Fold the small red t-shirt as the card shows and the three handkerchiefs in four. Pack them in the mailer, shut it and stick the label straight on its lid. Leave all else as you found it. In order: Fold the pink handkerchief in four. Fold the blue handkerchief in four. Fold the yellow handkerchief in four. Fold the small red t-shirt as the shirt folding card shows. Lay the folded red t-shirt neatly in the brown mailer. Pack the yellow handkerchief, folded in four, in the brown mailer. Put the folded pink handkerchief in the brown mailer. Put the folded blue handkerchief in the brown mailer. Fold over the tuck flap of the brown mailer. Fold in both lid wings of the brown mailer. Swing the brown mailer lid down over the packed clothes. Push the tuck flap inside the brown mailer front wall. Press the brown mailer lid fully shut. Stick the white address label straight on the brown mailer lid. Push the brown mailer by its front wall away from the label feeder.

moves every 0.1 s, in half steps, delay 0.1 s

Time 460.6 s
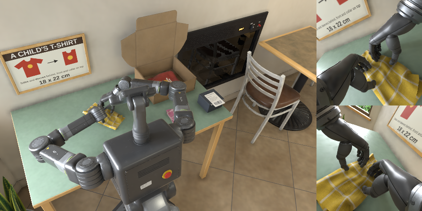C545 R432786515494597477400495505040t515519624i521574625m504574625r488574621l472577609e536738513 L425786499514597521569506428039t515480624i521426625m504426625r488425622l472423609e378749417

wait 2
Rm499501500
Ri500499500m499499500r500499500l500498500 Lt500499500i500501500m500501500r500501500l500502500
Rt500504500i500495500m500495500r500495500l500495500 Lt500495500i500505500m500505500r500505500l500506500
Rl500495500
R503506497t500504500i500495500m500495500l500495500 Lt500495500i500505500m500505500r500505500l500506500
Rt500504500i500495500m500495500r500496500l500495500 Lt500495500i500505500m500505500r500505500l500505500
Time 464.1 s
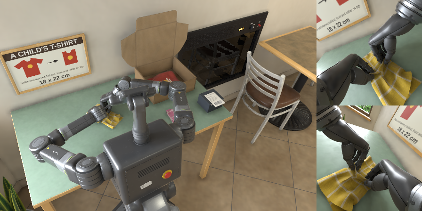C545 R432785515494597476400495505000t515536625i520551626m504550626r488547621l472549609e535738514 L425785499514597521569506427000t517461625i524448626m504445625r487453621l472451609e378749417

R502474499 L502472499
R502464499 L502464499t500485495i496510496m500503499
R500458497 L502458499t500490497i497508497m500502500
R500454497 L502456499
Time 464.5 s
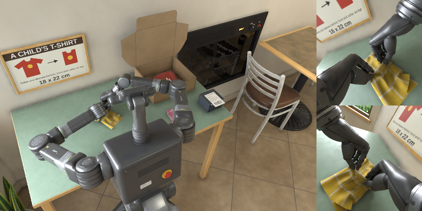C545 R432779515494597476400495505000t515537625i520551626m504550626r488547621l472549609e536735514 L425779500514597521569505428000t515459625i522446627m504446625r487453621l472451609e378746418

R502452499 L500454500
R502452499 L499452498t501490497
R500452497 L500450497e498470510
R499448498e494472502 L502448499e498468510
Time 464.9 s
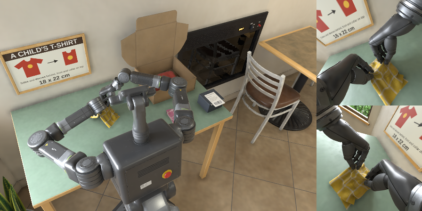C545 R432769515494597476400495505000t515537625i520551626m504550626r488547621l472549609e535731514 L425769500514597521569505428000t515459625i522447627m504446625r487453621l472451609e377741420

R500448500e494472502 L502450499e501470510
R502450499e493476501 L500450497
R500454497e494480500 L500454497
R500454497e494480500 L500454500
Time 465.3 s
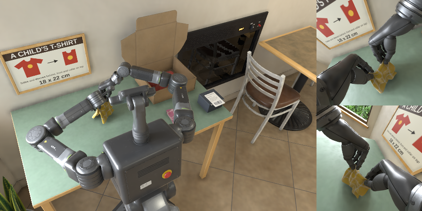C545 R432759515494597476400495505000t515536625i520551626m504550626r488547621l472549609e535725515 L425759500514597521569505428000t515459625i522447627m504446625r487453621l472451609e377735422

R502458499e494482500 L500458500
R500464500e494484500 L502464499
R500468500 L500468497
R500474497 L500472497
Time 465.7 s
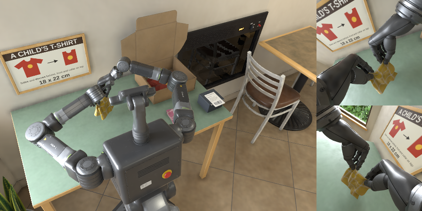C545 R432751515494597476400495505000t515536625i520551626m504550626r488547621l472549609e534722515 L425751500514597520569505428000t515459625i522447627m504446625r487453621l472451609e378731423

R500482497
L502494499
hold
hold
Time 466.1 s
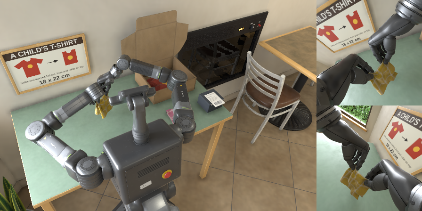C545 R432749515494597476400495505000t515536625i520551626m504550626r488547621l472549609e534721515 L425749500514597520569505428000t515459625i522447627m504446625r487453621l472451609e378730424

L500498497
hold
hold
hold
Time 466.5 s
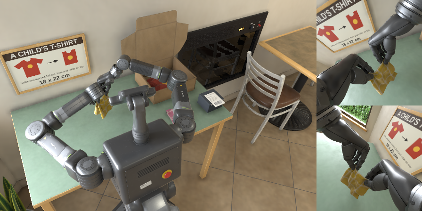C545 R432749515494597476400495505000t515536625i520551626m504550626r488547621l472549609e534721515 L425749500514597521569505428000t515459625i522447627m504446625r487453621l472451609e378730424

hold
hold
hold
hold
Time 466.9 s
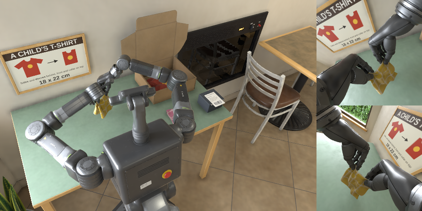C545 R432749515494597476400495505000t515536625i520551626m504550626r488547621l472549609e534721515 L425749500514597521569505428000t515459625i522447627m504446625r487453621l472451609e378730424

hold
hold
R506490500500504500500 L503490500500504500500
R510480502500508500500 L504480505500508500500
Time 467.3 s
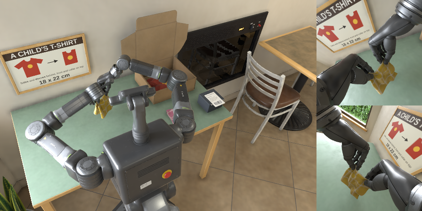C545 R432748515494597476400495506000t515536625i520551626m504550626r488547621l472549609e534720515 L425749500514597520568505427000t515459625i522447627m504446625r487453621l472451609e378730424

R513474502500510500500 L505472506500510500500
R514472504500510500500 L508472506500512500500
R515470505500512500500 L509470508500514500500
R517468507500514500500 L509468511500514500500
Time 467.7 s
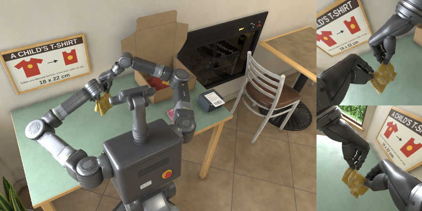C545 R435743516492597476401495514000t515536625i520551626m504550626r488547621l472549609e537718515 L427743502516597519561505421000t515459625i522447627m504446625r487453621l472451609e379727425

R519466507500516500500 L510466512500514500500
R522466507500516500500 L512468514500516500500
R523466509500518500500 L516468515500518500500
R525468510500518500500e527474495 L517468517503518500500
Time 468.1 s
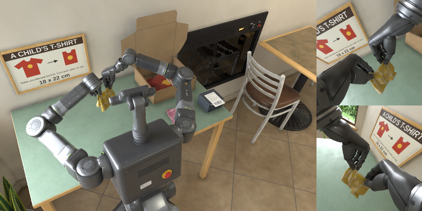C545 R439736519489597477404495526000t515537625i520551626m504550626r488547621l472549609e542714514 L430736505518597516551505414000t515459625i522447627m504446625r487453621l472451609e380724427

R526470512500518500500e527478495 L516468518503518500500
R526470512500518500500 L517470520500518500500
R527472513500518500500 L520474520500518500500
R530474513502518499500 L521474521502518499500
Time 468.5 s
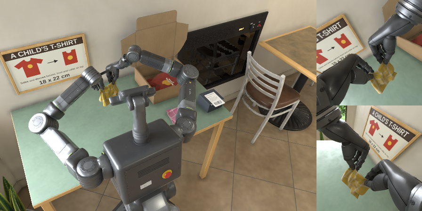C545 R445730522486597479408495539000t515537625i520551626m504550626r488547621l472549609e548710513 L434730510520597514539505408000t515459625i522447626m504446625r487453621l472451609e383721430

R530476513502518499500 L521476521500518500500
R527478513500518500500 L521478521500518500500
R529480515500516500500 L521480521502516499500
R527482513500514500500 L520482523502514499500
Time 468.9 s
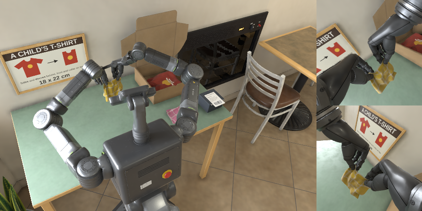C545 R451726525483597481414495551000t515537625i520551626m504550626r488547621l472549609e553708512 L438726515522597511527505404000t515459625i522447627m504446625r487453621l472451609e387719434

R525484513500514500500 L520486520500514500500
R522486513500512500500 L519488518500512500500
R520488511502510499500 L516488515503510500500
R518492508502510499500 L513490512503510500500
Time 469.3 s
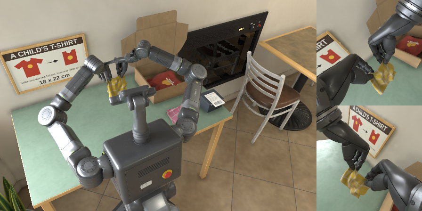C545 R456724529482597483419495558000t515537625i520551626m504550626r488547621l472549609e557707511 L442724520523597509518505402000t515459625i522447627m504446625r487453621l472451609e391717438

R510494502 L507494505500506500500
hold
hold
hold
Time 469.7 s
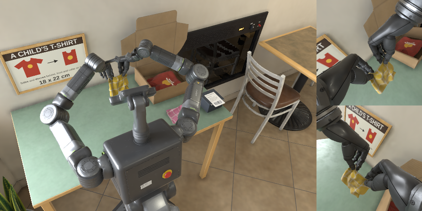C545 R457723530482597484420495560000t515537625i520551626m504550626r488547621l472549609e558707510 L444723521523597508515505401000t515459625i522447627m504446625r487453621l472451609e393717439

hold
hold
L499498496
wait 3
B500498500
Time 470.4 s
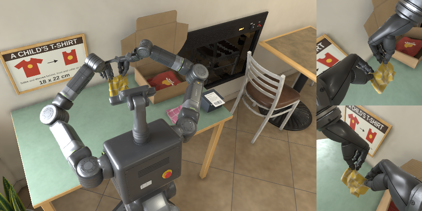C545 R457723530482597484420495560000t515537625i520551626m504550626r488547621l472549609e558707511 L443723521523597509516505401000t515459625i522447627m504446625r487453621l472451609e392717438

B500492500
B501483499
B502473499
B502465499
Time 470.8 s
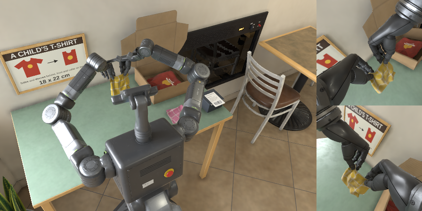C545 R462723533482597484420495560000t515537625i520551626m504550626r488547621l472549609e564707514 L448723524523597509515505401000t515459625i522447627m504446625r487453621l472451609e398717443

B502458499
B503451498
B503446498
B503443498
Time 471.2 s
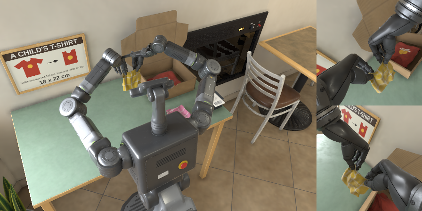C545 R481723545482597484421495561000t515537625i520551626m504550626r488547621l472549609e582707526 L467723536523597508515505401000t515459625i522447627m504446625r487453621l472451609e416717455

B503440498
B504438497
B504438497
B503440498
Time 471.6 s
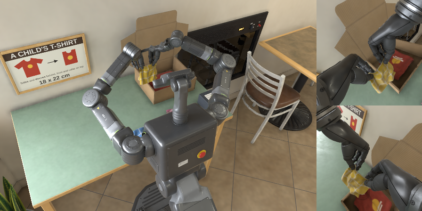C545 R505723561481597484421495561000t515537625i520551626m504550626r488547621l472549609e605707541 L491723552523597508514505401000t515459625i522447627m504446625r487453621l472451609e438717471

B503443498
R496496493500500500500 B503446498
B503452498
B502459499
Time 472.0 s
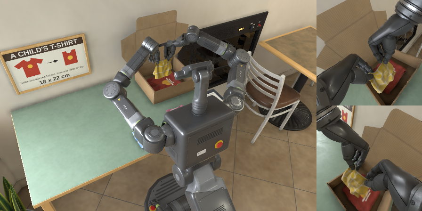C545 R526723575481597484422495562000t515537625i520551626m504550626r488547621l472549609e625707553 L512723566523597508514505401000t515459625i522447627m504446625r487453621l472451609e458717485

B502466499
B501474499
B501483499
B500491500
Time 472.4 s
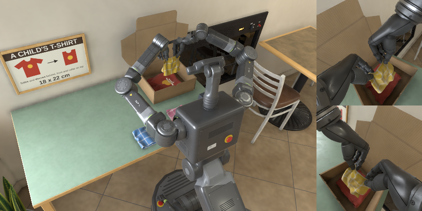C545 R536723581481597484422495562000t515537625i520551626m504550626r488547621l472549609e636706560 L522723573523597508513505401000t515459625i522447627m504446625r487453621l472451609e468717491

hold
hold
hold
hold
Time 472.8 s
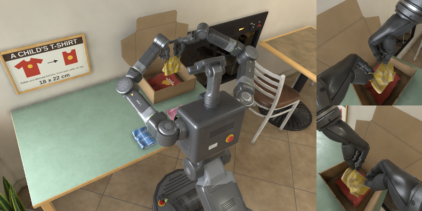C545 R536723581481597484422495562000t515537625i520551626m504550626r488547621l472549609e636707560 L521723572523597508513505401000t515459625i522447627m504446625r487453621l472451609e469717491

hold
hold
hold
hold
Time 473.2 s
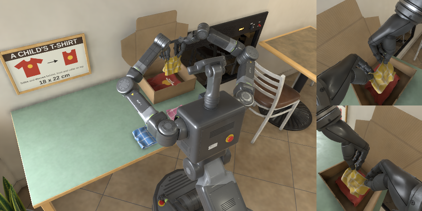C545 R536723581481597484422495562000t515537625i520551626m504550626r488547621l472549609e637707560 L522723573523597508513505401000t515459625i522447627m504446625r487453621l472451609e469717492

hold
L500498497
hold
R499498498 L499500498
R493502504505500503500 L493502504505500503500
R487506509510500505500 L485506507510500505500
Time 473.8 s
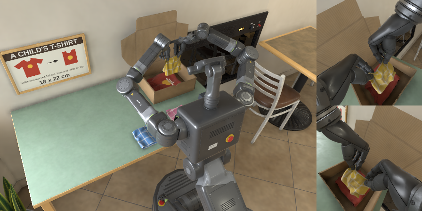C545 R536723582480597485422494562000t515537625i520551626m504550626r488547621l472549609e636707560 L522724573522597509513506401000t515459625i522447627m504446625r487453621l472451609e469717492

R484510512510500505500 L482508510510500505500
R481510511510500505500 L479510513510500505500
R482510513511502506500 L481510514511502506500
R482512513511502506500 L481512514511502506500
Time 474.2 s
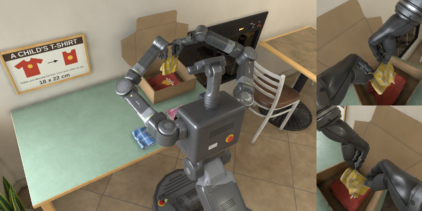C545 R532726585476597492423486562000t515537625i520551626m504551626r488547621l472549609e636709561 L518726577518597516512514402000t515459625i522447627m504446625r487453621l472451609e467720490

R481512514511500506500 L481512514511500506500
R479512516512500508500 L479514516511500506500
R480514517512500508500 L480516517512500508500
R482516519511500506500 L480516517512500508500
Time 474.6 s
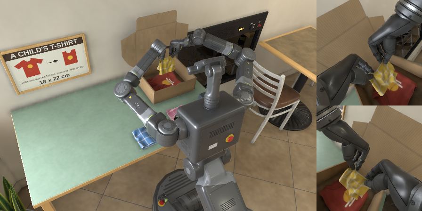C545 R528730590471596500424477560000t515537625i520551626m504551626r488547621l472549609e635712561 L513730581513596524511523403000t515459625i522447627m504446625r487453621l472451609e466723489

R482518519511502506500 L482516519511500506500
R483518520511502506500 L481518521510502505500
R484520522509500508500 L481520521510502505500
R484522524509500508500 L483522523511500506500
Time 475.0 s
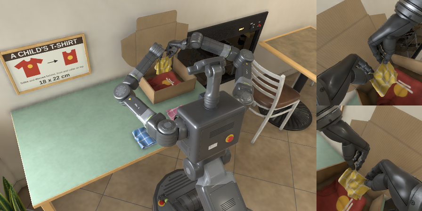C545 R524734595467594507425469559000t515537625i520551626m504551626r488547621l472549609e633715562 L509734587509595531509530405000t515459625i522447627m504446625r487453621l472451609e465727489

R483524526511500506500e490512504 L483524526511500506500
R481526527510502505500 L481524527511500506500
R481526527510502505500 L481528527510500505500
R481528527510500505500 L481528527510500505500
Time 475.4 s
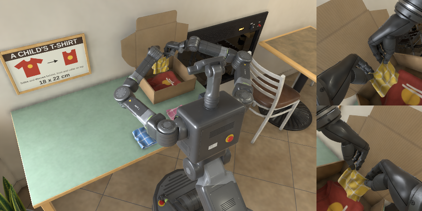C545 R520740602463592514427462557000t515537625i520551626m504551626r488547621l472549609e631718563 L505740593505592538507537408000t514459625i522447627m504446625r487453621l472451609e466731489

R483528526508500506500 L483528526510500505500
R487526519508500506500 L485528519507500505500e503512500
R491526511 L489526512505500503500
R495524504 L493524504
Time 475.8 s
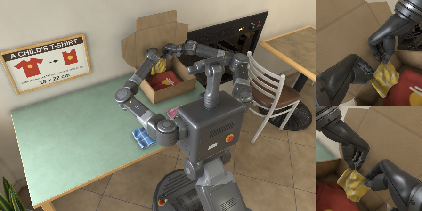C545 R517746607460590519428456555000t515537625i520551626m504551626r488547621l472549609e629723564 L502746599502590543506542410000t514459625i522447627m504446626r487453621l472451609e466735489

R500522494 L500522494
R507520486 L507518483499500498500
R513516478499500498500 L512518477496500498500
R515516471496500498500 L515520471496500498500
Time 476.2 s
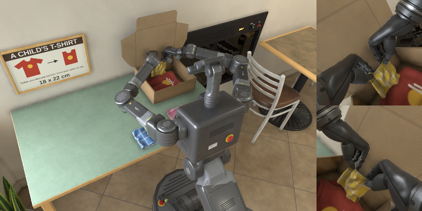C545 R518751605460590518428457555000t515537625i520551626m504551626r488547621l472549609e631725563 L504751596503591542506541409000t514459625i522447627m504446625r487453621l472451609e465738487

R515518471495500497500 L515518471496500498500
R515520471495500497500 L515520471495500497500
R516518473495500497500 L513518473495500497500
R516518470495500497500e516500497 L515518471495502497500
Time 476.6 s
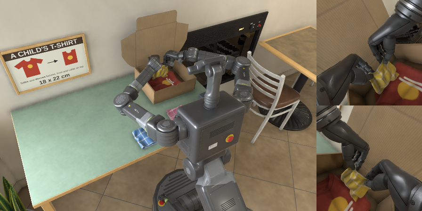C545 R521756599462591515428460557000t515537625i520551626m504551626r488547621l472549609e635727562 L507756591504592539507538408000t514459625i522447627m504446625r487453621l472451609e464741485

R515518468496500495500 L516518470495500497500
R516518470496500495500 L518520469495500497500
R516518470495500497500 L516518470495500497500e494508490
R515516474 L512516474e494506490
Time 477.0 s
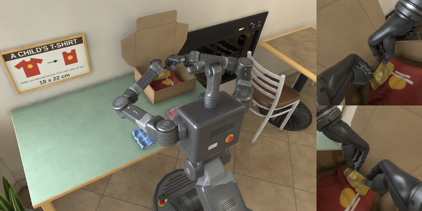C545 R525760593464593512427464558000t515537625i520551626m504551626r488547621l472549609e638728561 L511760585507593535508534406000t514459625i522447627m504446626r487453621l472451609e463744483

R508508485499500498500 L507508483e496504495
hold
R499498498 L499498498
hold
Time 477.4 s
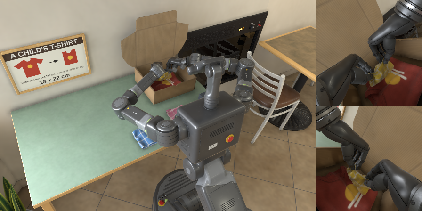C545 R526762591465593511427465558000t515537625i520551626m504551626r488547621l472549609e639728561 L512762583507594534508534406000t514459625i522447627m504446625r487453621l472451609e462744483

hold
hold
L500496497
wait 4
R505508488499500498500 L507506486499500498500
R512516477496500498500 L512516477497500497500
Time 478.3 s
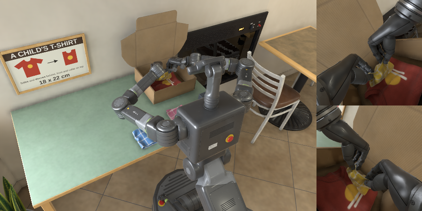C545 R526763591465593511426466558000t515537625i520551626m504551626r488547621l472549609e640729561 L512762582507594534508533406000t514459625i522447627m504446626r487453621l472451609e462745482

R515522471 L513522473497500497500
R515520474499500498500 L513520475497500497500
R512520477497500497500 L513520475496500498500
R510518478496500498500 L510518478
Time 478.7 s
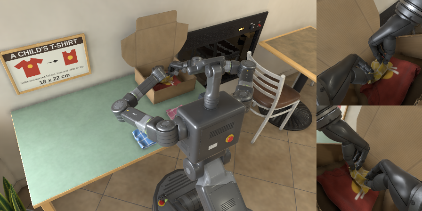C545 R529767585466594509426468559000t515537625i520551626m504551626r488547621l472549609e643731560 L515767577509594532509531405000t514459625i522447627m504446626r487453621l472451609e462748481

R509516479496500498500 L510516481497500500500
R510512484 L508516482497500497500
R508512485499500498500 L508512485
R507512486497500497500 L507512486499500498500
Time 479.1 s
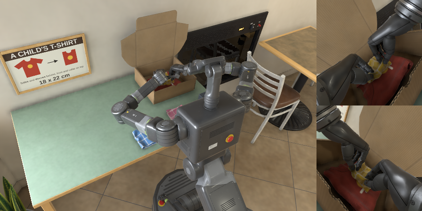C545 R532771582467594507426470560000t515537625i520551626m504551626r488547621l472549609e645732559 L517771574510595530509529405000t514459625i522447626m504446626r487453621l472451609e461751479

R505510488 L505510488497500500500
R505510488499500498500 L505510488
R505508488499500498500 L505508488499500498500
R504506489499500498500 L504506489499500498500
